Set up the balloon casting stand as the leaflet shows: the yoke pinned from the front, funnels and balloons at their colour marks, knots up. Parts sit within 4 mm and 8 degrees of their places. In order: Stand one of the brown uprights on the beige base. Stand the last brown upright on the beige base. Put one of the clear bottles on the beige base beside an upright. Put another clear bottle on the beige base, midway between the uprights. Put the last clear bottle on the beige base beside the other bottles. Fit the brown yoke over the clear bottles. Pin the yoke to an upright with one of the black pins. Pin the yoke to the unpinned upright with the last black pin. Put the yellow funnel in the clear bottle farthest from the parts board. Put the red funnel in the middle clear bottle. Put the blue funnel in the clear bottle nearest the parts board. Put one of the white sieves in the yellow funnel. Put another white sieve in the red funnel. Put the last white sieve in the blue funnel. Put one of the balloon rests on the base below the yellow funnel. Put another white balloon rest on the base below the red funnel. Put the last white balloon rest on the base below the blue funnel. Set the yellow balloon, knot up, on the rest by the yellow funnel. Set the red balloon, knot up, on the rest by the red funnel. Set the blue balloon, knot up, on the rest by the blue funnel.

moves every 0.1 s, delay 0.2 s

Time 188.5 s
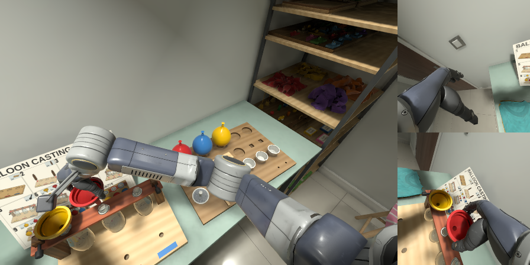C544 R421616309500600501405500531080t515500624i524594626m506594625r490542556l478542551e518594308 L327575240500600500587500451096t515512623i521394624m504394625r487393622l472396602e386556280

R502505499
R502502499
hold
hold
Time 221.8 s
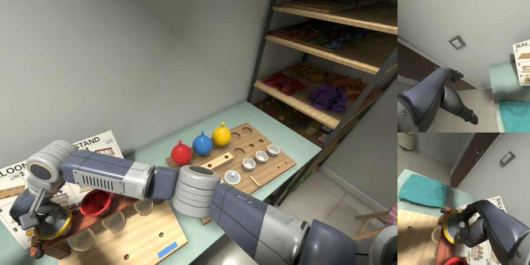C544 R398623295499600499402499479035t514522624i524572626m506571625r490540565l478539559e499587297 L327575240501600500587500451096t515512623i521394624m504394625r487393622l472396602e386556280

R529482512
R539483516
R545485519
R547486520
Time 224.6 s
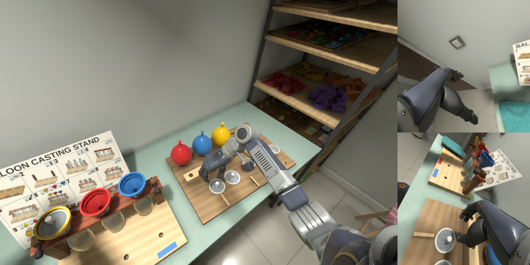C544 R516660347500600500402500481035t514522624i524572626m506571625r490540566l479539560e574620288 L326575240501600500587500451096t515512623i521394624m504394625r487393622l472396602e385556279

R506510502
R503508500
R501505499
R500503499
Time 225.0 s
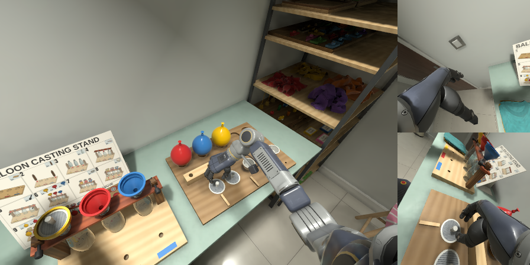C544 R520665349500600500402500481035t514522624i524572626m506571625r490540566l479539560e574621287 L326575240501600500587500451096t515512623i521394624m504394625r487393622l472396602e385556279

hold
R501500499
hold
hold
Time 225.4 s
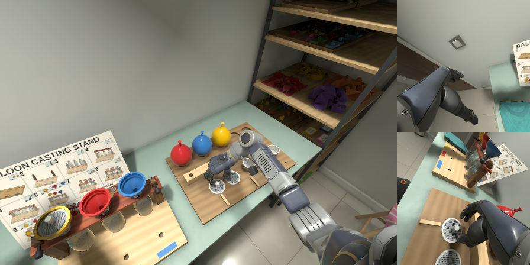C544 R520667349500600500402500481035t514522624i524572626m506571625r490540566l479539560e574621287 L326575240501600500587500451096t515512623i521394624m504394625r487393622l472396602e385556279

hold
R501508499
R501517499
R501519499
R502515499
R501508499
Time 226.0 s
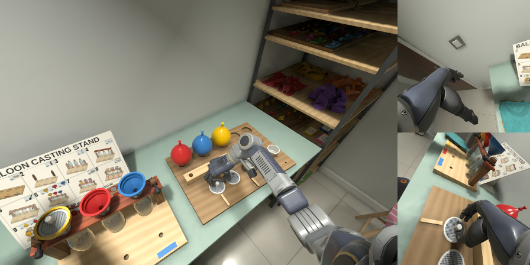C544 R520673349500600500402500481035t514522624i524572626m506571625r490540566l479539560e573622287 L326575240501600500587500451096t515512623i521394624m504394625r487393622l472396602e385556279

hold
R501500499
hold
Rt501504500i499494500m500496500
Rm500495500
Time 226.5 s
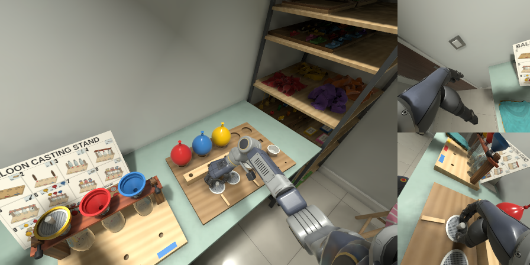C544 R520675349500600500402500481035t514522624i524572626m506571625r490540566l479539560e572622286 L326575240501600500587500451096t515512623i521394624m504394625r487393622l472396602e385556279

Rt500504500i500493500m500495500
Rt500504500i500493499m500495500
Ri500493499m500495500
Rt500504500i500494500m500495500
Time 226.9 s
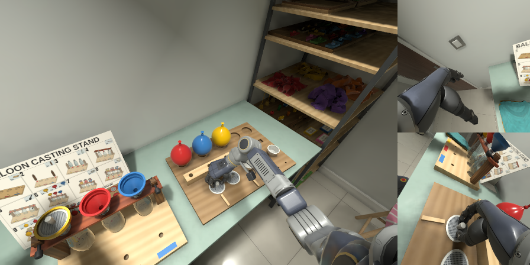C544 R520675349500600500402500481022t515527624i524563626m506565625r490540566l479539560e572622286 L326575240501600500587500451096t515512623i521394624m504394625r487393622l472396602e385556279

Rt500504500i500496500m500495500
Rt500504500i500496500m500495500
Rt500504500i500495500m500495500
Rt500499500i500499500m500495500
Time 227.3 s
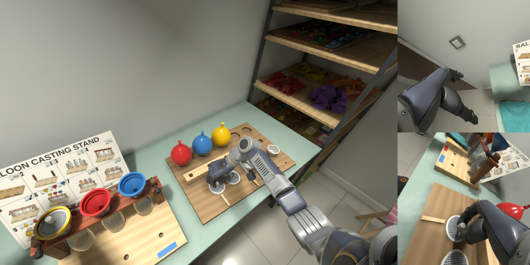C544 R520675349500600500402500481012t515531624i524557625m506559625r490540566l479539560e572622286 L326575240501600500587500451096t515512623i521394624m504394625r487393622l472396602e385556279

Rt500502499i499499499m500499499
Rt501508498i499497499m500498498r500500499l500500499
Rt501513497i499495499m499497498r500500497l501500497
Rt501511497i499495498
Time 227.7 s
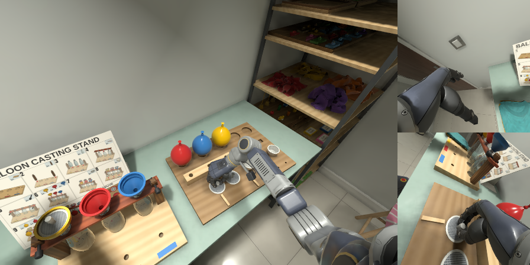C544 R520675349500600500402500481010t515531624i524556625m507557625r490540565l479539559e572622286 L326575240501600500587500451096t515512623i521394624m504394625r487393622l472396602e385556279

R501498499i499494498m500495498r500500497l501501497
R499491498m500494498r500500497
R496482497l500500498
R488474493t501511497r500500497l500500498
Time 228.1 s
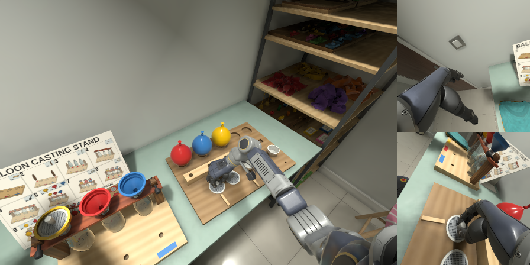C544 R520673349500600500402500481008t515533624i524556626m506557625r490540561l479540556e572622286 L326575240501600500587500451096t515512623i521394624m504394625r487393622l472396602e385556279

R480469489i498494498l500500498
R474465486r500501497l500501498e499497506
R471462485m500494497l500501498
R470462485i499493497
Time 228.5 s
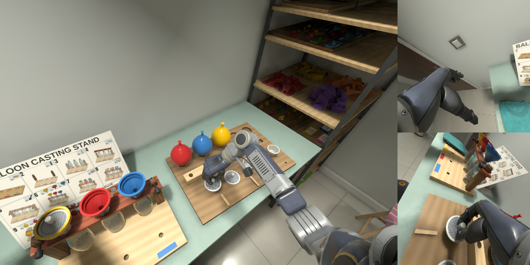C544 R512660345500600500402500481008t515533624i524556626m506556626r490540558l479540553e572622287 L326575240501600500587500451096t515512623i521394624m504394625r487393622l472396602e385556279

R469462485t501512496r499501499l500501499
R469462484t501513496l500501499
R469463484t501514496r500501499
R469463484r500501499
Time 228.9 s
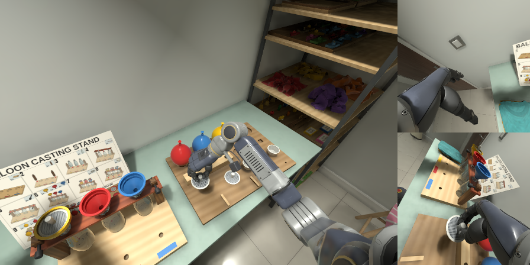C544 R498644338500600500402500481008t515533624i524555625m507556625r490542557l478542551e569619292 L326575240500600500587500451096t515512623i521394624m504394625r487393622l472396602e385556279

R469464484r500502499
R468464484500499500500m499493497
R467464484e482480523
R466466485
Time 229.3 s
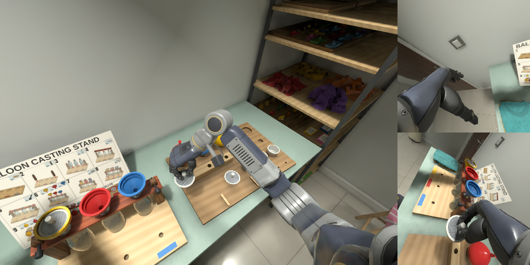C544 R483628332501600500402501480008t515533624i524555625m506556625r490543556l478542551e562614301 L326575240500600500587500451096t515512623i521394624m504394625r487393622l472396602e385556279

R464469484
R460475483
R457482483500500501500
R456489482
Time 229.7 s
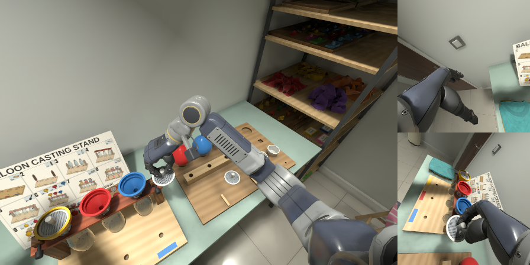C544 R466615325501600500402501480007t515533624i524555625m506556625r490543556l478542551e551605310 L326575240500600500587500451096t515512623i521394624m504394625r487393622l472396602e385556279

R454494482
R454499482
R454502482e466487500
R455504483500499501500e467487498
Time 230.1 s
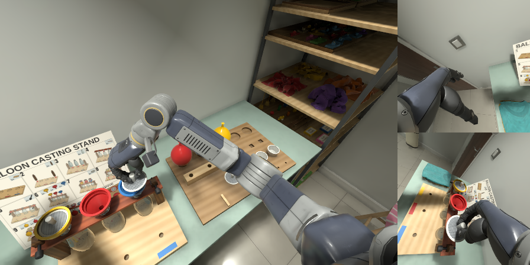C544 R446612318501600500402501480007t515534624i524555625m506556625r490543556l478542551e536599312 L326575240500600500587500451096t515512623i521394624m504394625r487393622l472396602e386556279

R458506484
R465507486
R473507489
R483507494
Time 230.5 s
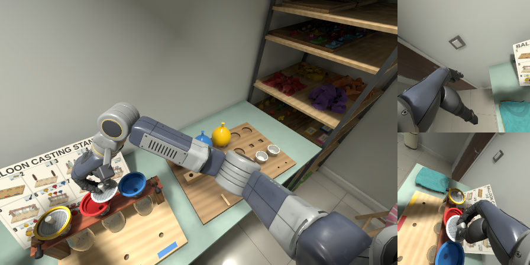C544 R427614311501600499402500479007t515534624i524555625m506556625r490543556l478542551e522594310 L326575240500600500587500451096t515512623i521394624m504394625r487393622l472396602e386556279

R491507496
R497507498
R500507499
R501505499
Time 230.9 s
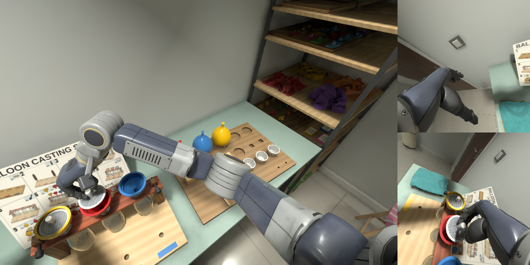C544 R421617309500600500402500479007t515534624i524555625m506556625r490543556l478542551e518594308 L327575240500600500587500451096t515512623i521394624m504394625r487393622l472396602e386556280

R501504499
hold
hold
hold
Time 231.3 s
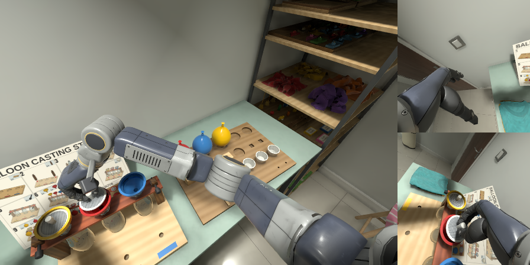C544 R421619309500600500402500479007t515533624i524555625m506556625r490543556l478542551e518595308 L326575240501600500587500451096t515512623i521394624m504394625r487393622l472396602e386556280

hold
R502499499
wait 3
R501501498
R502504498
R502505498500500499500
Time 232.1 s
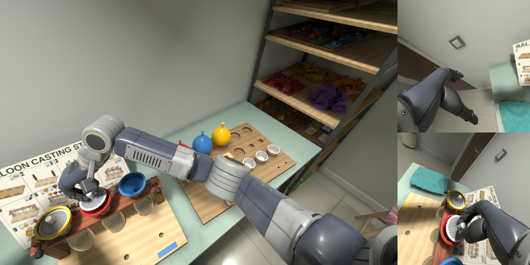C544 R421620309500600500402500479007t515533624i524555625m506556625r490543556l478542551e518595308 L326575240501600500587500451096t515512623i521394624m504394625r487393622l472396602e386556280

R502505499
R501505498
R501505498
R502505499
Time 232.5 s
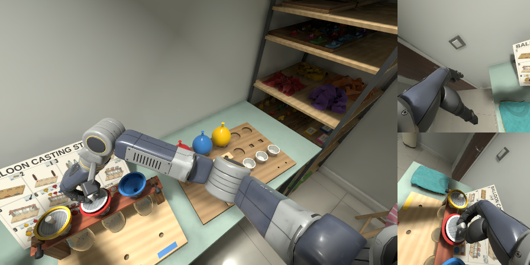C544 R421622309501600499402501479007t515533624i524555625m506556625r490543556l478542551e518596307 L326575240501600500587500451096t515512623i521394624m504394625r487393622l472396602e386556280

R502505499t502513496i498492497m500493496
R501505499
R501504499
R501503499
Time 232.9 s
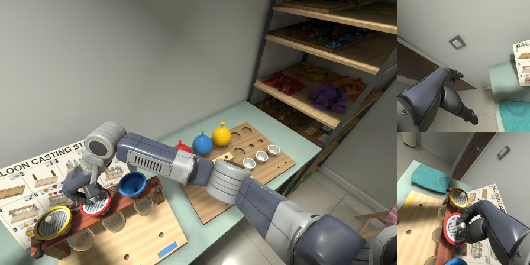C544 R421625309501600499402501479007t515533624i524555625m506556625r490543556l478542551e519597306 L326575240501600500587500451096t515512623i521394624m504394625r487393622l472396602e386556280

hold
hold
Rt501511497i498494498m500495498
Rt500504499i499498499m500498499
R502499499t500499500i500501500m500501500
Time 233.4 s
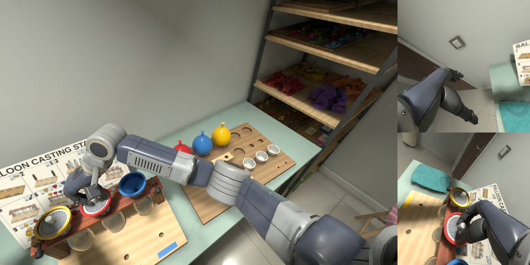C544 R421625309501600500402501479008t515533624i524555625m506556625r490543556l478542551e519597306 L326575240500600500587500451096t515512623i521394624m504394625r487393622l472396602e386556280

Rt500498500i500502500m500502500
Rt500497500i500503500m500503500
Rt500496500i500504500m500504500
Rt500490500i500514500m500512500r500499502l500500502
Rt500493500m500511500r500498506l500499504
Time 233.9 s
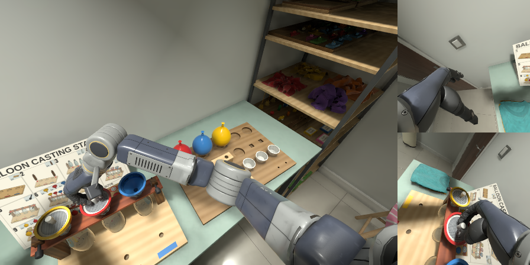C544 R421625309501600500402501479015t515529624i524559625m506560625r490543556l478542551e519597306 L326575240501600500587500451096t515512623i521394624m504394625r487393622l472396602e386556280

Rm500508500r500498504l501497504
Rr500498506l501498505
Rr500499505l500500503
Rl500500503
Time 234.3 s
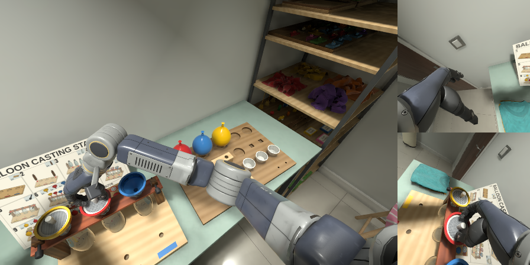C544 R421625309501600499402501479034t515522624i524571625m506571625r490541561l479539556e519597306 L326575240501600500587500451096t515512623i521394624m504394625r487393622l472396602e386556280

Rr500500502
hold
R501498499l501500501
R501491499
R502482499
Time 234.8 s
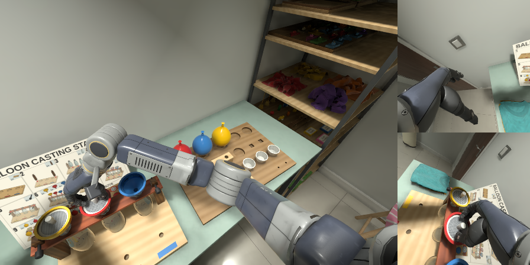C544 R421625309501600500402501479034t515522624i524571625m506571625r490540566l479539559e519597306 L326575240501600500587500451096t515512623i521394624m504394625r487393622l472396602e386556280

R507478501
R515478505e507491509
R528479511
R539481516
